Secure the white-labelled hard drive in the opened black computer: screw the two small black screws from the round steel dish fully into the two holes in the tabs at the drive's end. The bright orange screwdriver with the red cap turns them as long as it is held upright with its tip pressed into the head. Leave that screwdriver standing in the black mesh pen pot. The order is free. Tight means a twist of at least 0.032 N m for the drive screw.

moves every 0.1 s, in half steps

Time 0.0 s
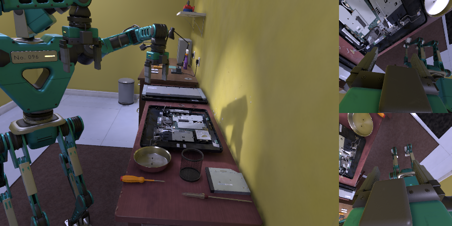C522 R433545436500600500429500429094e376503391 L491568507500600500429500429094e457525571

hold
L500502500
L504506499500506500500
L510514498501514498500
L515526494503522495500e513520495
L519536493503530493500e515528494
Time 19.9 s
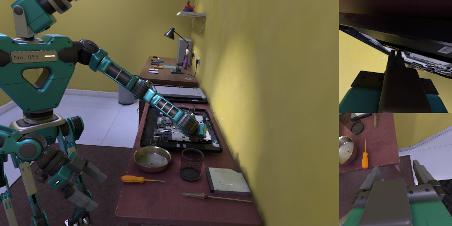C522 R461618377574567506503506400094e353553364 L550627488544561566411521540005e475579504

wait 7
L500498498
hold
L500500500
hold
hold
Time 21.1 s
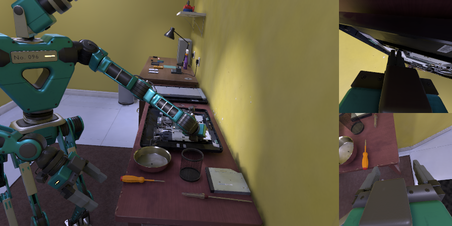C522 R461618377574567506503506400094e353553364 L549627489544561566411521540005e475579504

hold
hold
L502502500
hold
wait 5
L500502500
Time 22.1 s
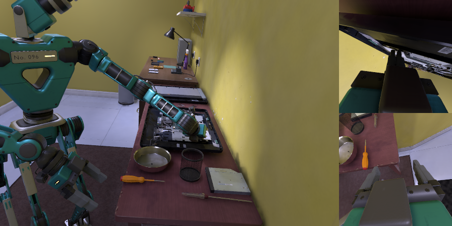C522 R461618377574567506503506400094e353553364 L550627489544561566411521540005e475579504

hold
hold
hold
hold
hold
hold
L500502500
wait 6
L500500500500500500510
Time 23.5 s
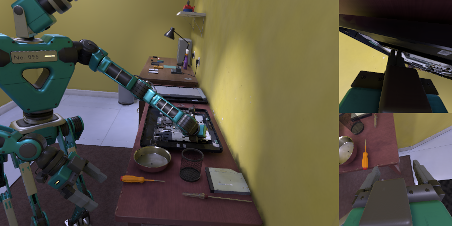C522 R461618377574567506503506400094e353553364 L550627489544561566411521540005e475579504

L500500500500500500508
hold
hold
hold
hold
L496496501
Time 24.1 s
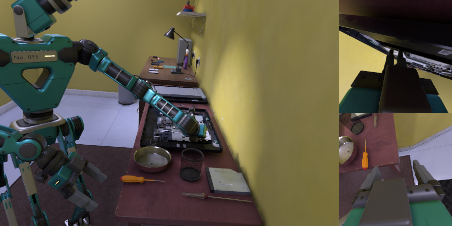C522 R461618377574567506503506400094e353553364 L550627488544561566411521540013e475579504

L496486499500500502511
L496468493500506502500
L494452485500516502500
L479444470503532503500
L461446456506546507500
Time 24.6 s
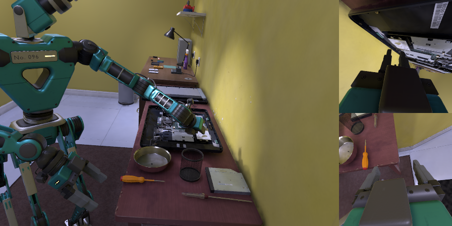C522 R461618377574567506503506400094e353553364 L546616483554561558419518556023e476578511

L444460443506558509500
L432472438507564511500
L427482435507568511500
L426488431509570510500
L428494429509570510500
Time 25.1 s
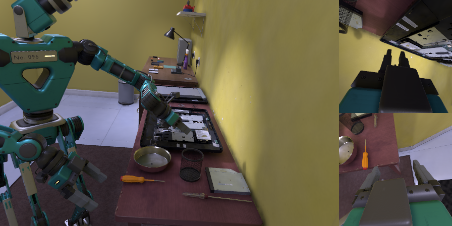C522 R461618377574567506503506400094e353553364 L527609465573565521467507594023e476578526

L427504427507568511500
L427512425507568511500
L425520423507568511500
L427524425505566511500
L433528432504560509500
